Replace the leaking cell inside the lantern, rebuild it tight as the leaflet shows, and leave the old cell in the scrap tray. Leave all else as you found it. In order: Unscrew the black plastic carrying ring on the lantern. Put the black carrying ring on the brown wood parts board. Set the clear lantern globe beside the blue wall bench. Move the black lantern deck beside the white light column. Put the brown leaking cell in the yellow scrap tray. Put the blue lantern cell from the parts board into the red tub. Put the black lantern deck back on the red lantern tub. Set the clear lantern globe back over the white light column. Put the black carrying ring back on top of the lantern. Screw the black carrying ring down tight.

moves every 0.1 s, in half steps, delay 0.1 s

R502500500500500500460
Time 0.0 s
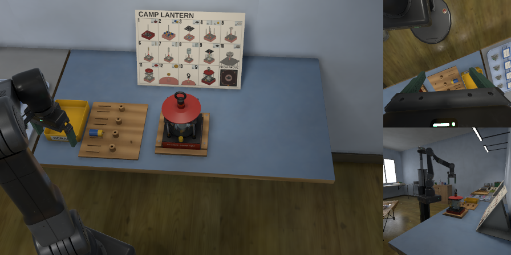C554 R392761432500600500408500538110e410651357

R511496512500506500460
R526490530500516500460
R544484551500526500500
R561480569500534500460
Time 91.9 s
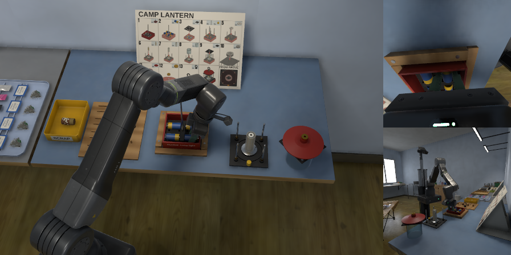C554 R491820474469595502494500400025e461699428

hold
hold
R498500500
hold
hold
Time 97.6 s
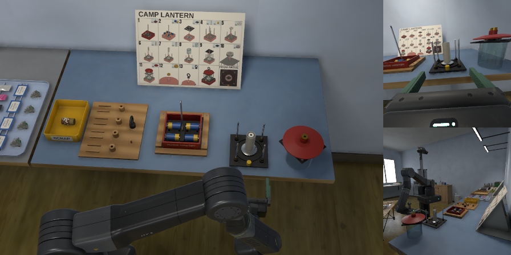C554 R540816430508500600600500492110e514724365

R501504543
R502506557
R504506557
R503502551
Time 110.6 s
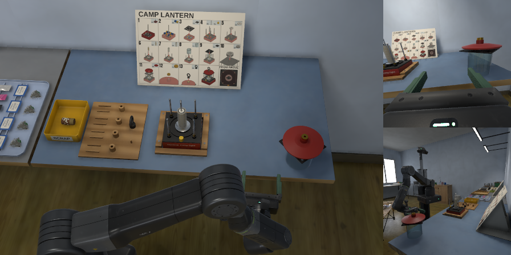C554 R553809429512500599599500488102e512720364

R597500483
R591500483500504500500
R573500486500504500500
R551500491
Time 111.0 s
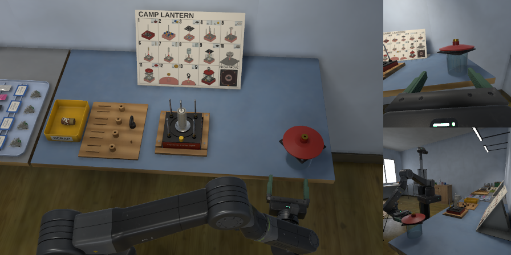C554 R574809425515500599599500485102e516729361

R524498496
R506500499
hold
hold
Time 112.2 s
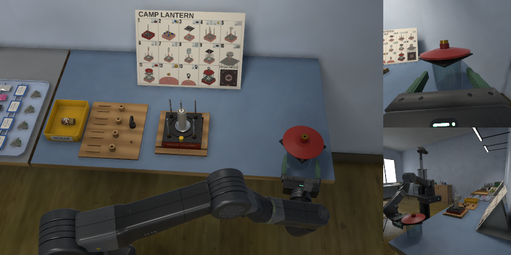C554 R585809446515500599599500485095e516737372

R503496536
R501498529
R502498524
R502498522
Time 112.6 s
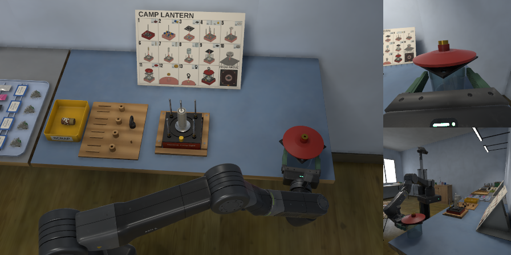C554 R586809453515500599599500485095e515739377

hold
R499496502
R498496499502500500460
R498498500500500500460
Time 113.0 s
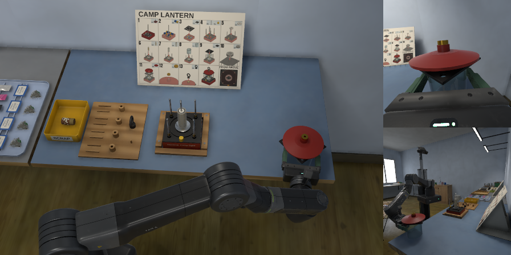C554 R587809456516500599599500484095e515740379

R498498499500500500460
R498496499
hold
R498498499500500500490
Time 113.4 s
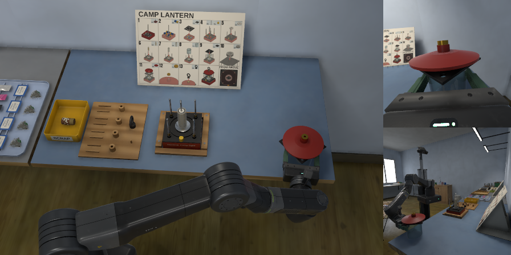C554 R587809456515500599599500485088e515740379

R498498499500500500490
R498498499500500500490
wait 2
R498490499
R498480499
R498464500
R494454501
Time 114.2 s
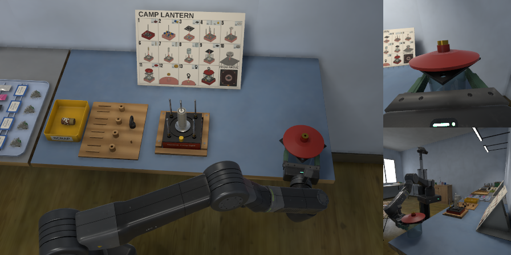C554 R587808456516500599599501484088e515738378

R477444506501496498500
R459436510501490498500
R440432515500484500500
R426430519500482500500
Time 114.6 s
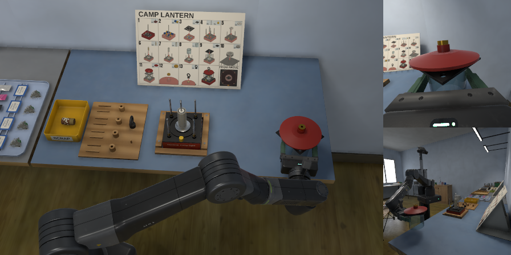C554 R581796457511500599599500489088e512728379

R419426523500480500500
R419426523500480500500
R419426523502480500500
R417426521502480500500
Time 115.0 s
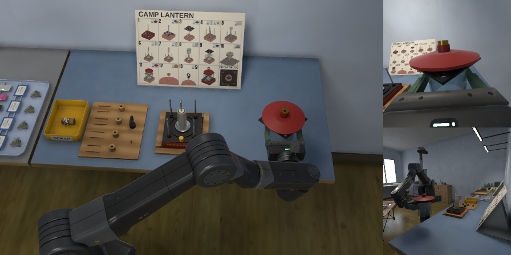C554 R564781462497501600600500503088e506713381

R417426521500480500500
R415428522500478500500
R411436523500478500500
R407442524502478500500
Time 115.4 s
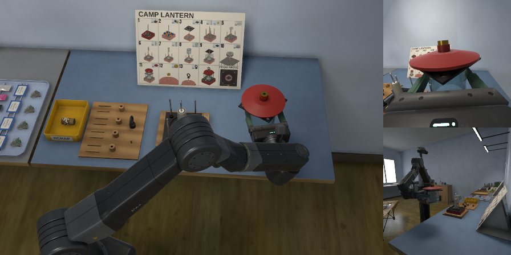C554 R547766467482501598598500518088e497699384

R403448525502476500500
R401456525500474500500
R397466526500474502500
R393476527500474502500
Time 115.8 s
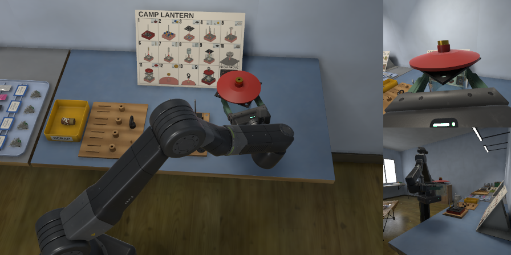C554 R526756472466500594594500534088e487689387

R391484526502474500500
R391490526502474500500
R393496525500474500500
R397498524500474500500
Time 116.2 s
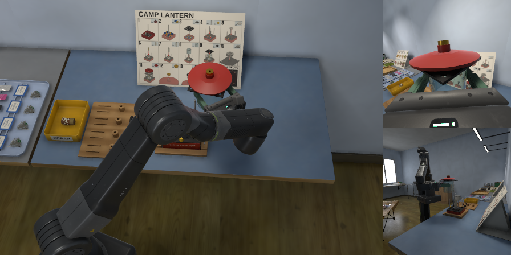C554 R504754478449500586586500551088e479685393

R406498522500476500500
R422498518500480500500
R441496513500486500500
R459496508502490500500
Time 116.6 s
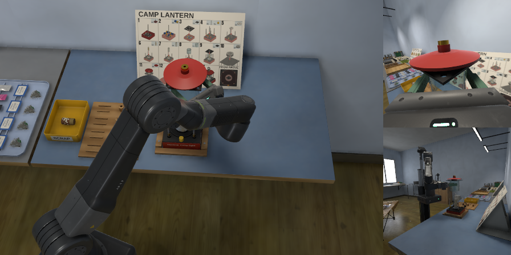C554 R485754483436500576576500564088e473683399

R478498502
hold
hold
hold
R498518500500500502500
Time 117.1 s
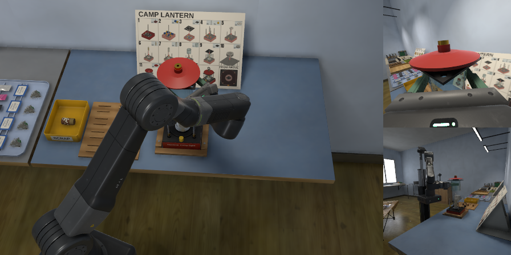C554 R482754483433500574574499567088e472683401

R498540500
R498558500
R498566499498500500500
R498570499
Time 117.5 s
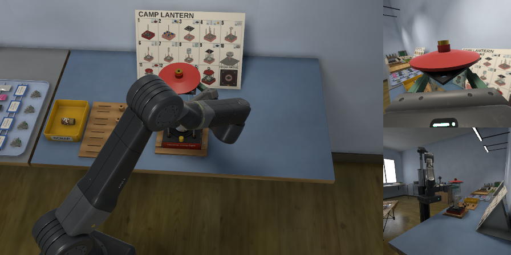C554 R482762484433499574574500567088e475687403

R498568499
R498560499
R498550499
R498534499
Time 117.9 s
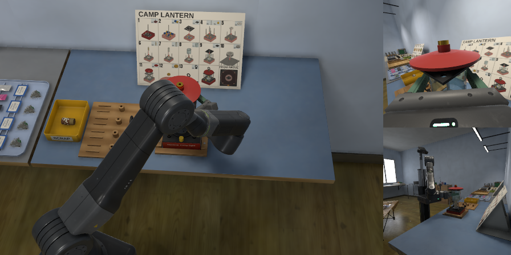C554 R482775483433500574574501567088e481697408

R496522499
R496514499
R498514499
R500508498
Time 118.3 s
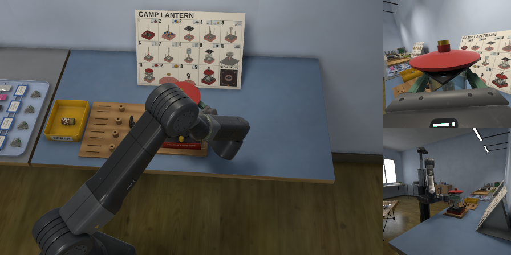C554 R482783483433500574574501567088e483701410

hold
hold
hold
R496510499
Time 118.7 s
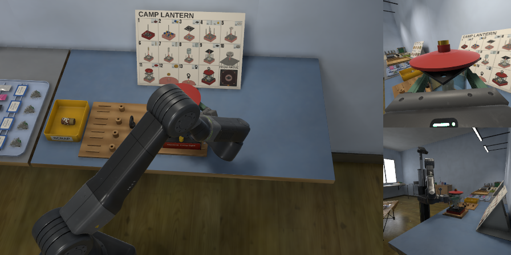C554 R482784483433500574574501567088e484702410

R496524499
R498530499
R498526499
R498522499
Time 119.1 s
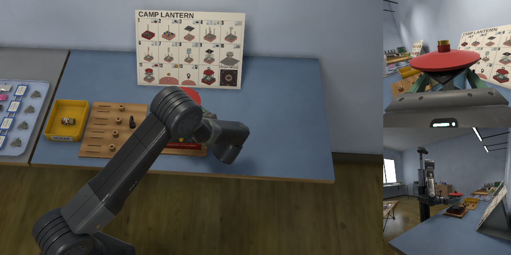C554 R482789483433500574574501567088e485705412

R498522499
R498518499
R498514499
R498510500
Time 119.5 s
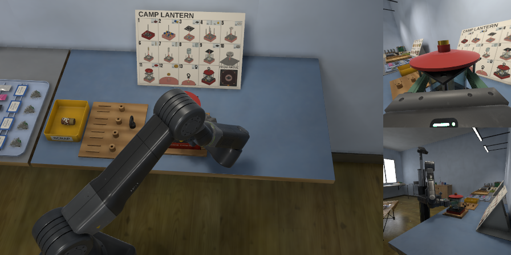C554 R482794483433500574574501567088e487709413

R498508500
R498508499
R498508499
R498504499
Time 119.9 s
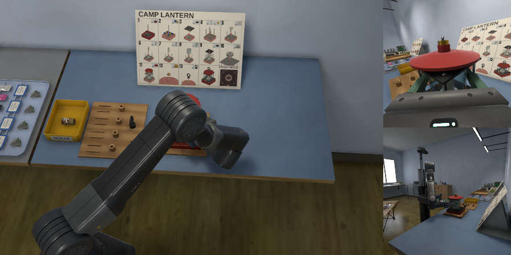C554 R482797483433500574574501567088e488711414

hold
hold
R498500499500500500510
R498500499500500500507
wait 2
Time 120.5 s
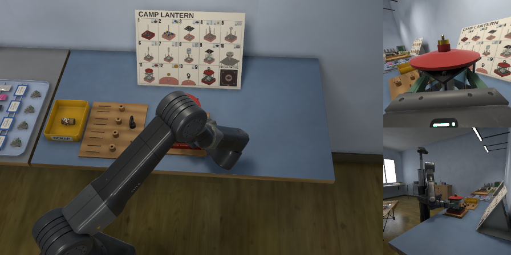C554 R482797483433500574574501567088e488712414

hold
hold
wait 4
R509498485
R522498472
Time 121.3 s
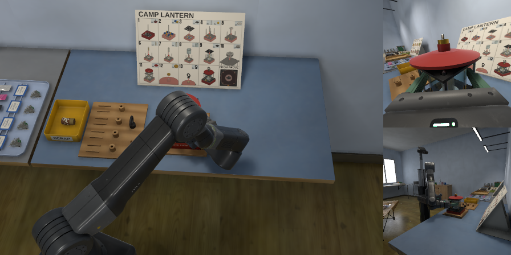C554 R482797483433500574574501567095e488712414

R530498463
R535498458
R546496445
R556494430501500496500
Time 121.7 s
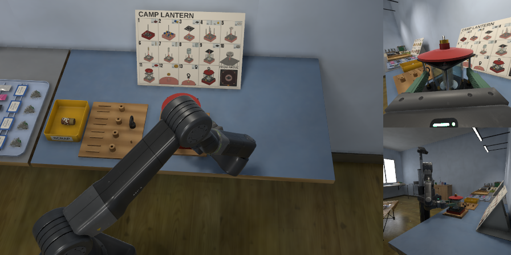C554 R487797477433500575574501567095e492713409

R543492419503502479500
R514490418504504460460
R469490436506504436460
R435492455508504419460
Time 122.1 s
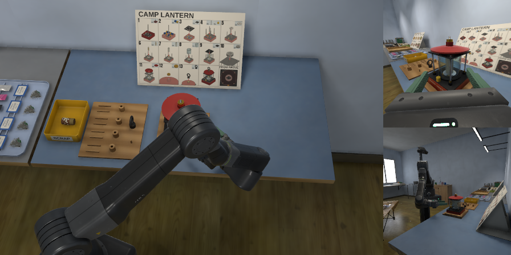C554 R497796460435508576575488565095e495707398

R418492463507500414500
R418492463502496413500
R420494469501490413462
R421494475497484414500
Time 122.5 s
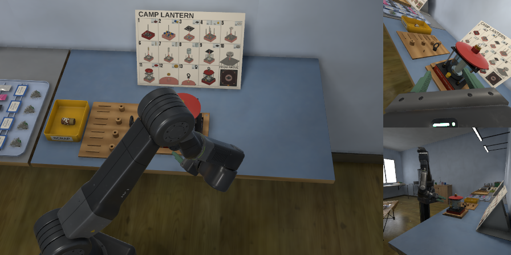C554 R482795451451540578554444563068e478683392

R424496484493478415500
R427496496489470418500
R429500514485462423500
R433504529480458429500
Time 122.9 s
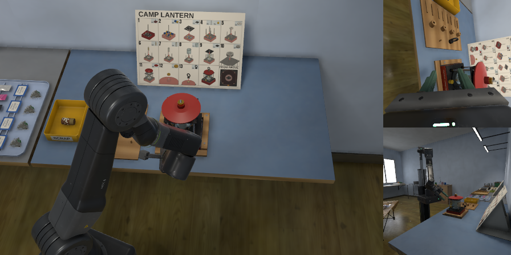C554 R467794448471564571509428568052e454666389

R441508544476454438500
R448510555473450449500
R454510570473448457500
R454512580470444462500
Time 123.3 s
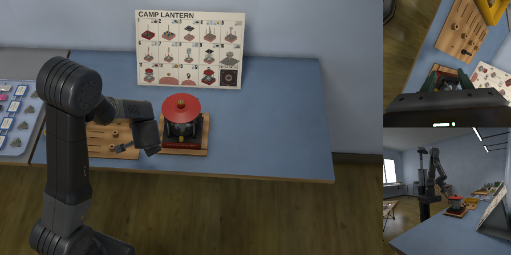C554 R454796455488584553453448571052e432661395

R456514586467440467500
R456514586465436470500
R457512583465436476500
R460510578466440482500
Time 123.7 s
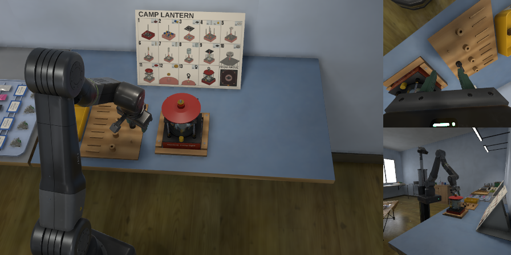C554 R444798472494596528416480550052e422668410

R469508564472450489500
R476506543480464493500
R485502522489480497500
R496500507496492499500
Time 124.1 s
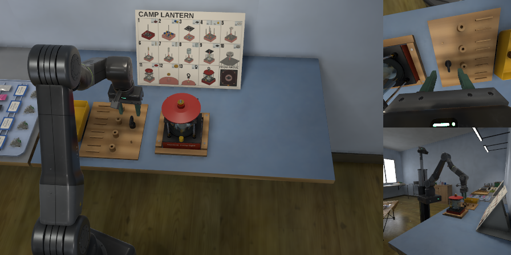C554 R436801489500600502401500511052e416678424

hold
hold
hold
hold
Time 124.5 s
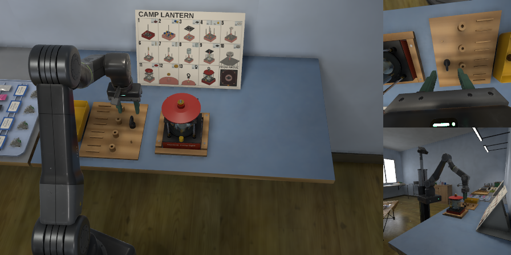C554 R435801490500600500400500508052e415679425

hold
R501498498
R503500497
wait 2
R500502498
R500522498
